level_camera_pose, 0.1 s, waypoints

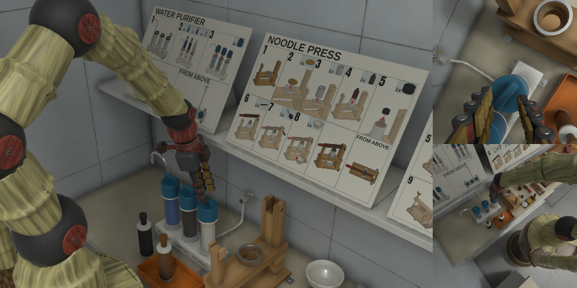R -39 728 1050, 21 96 19, -23 24 -94, 32. Camera 992, 0 48 88, 100 1 0
R490682512521596519477524406032

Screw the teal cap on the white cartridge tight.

R490682513521596520507519402032
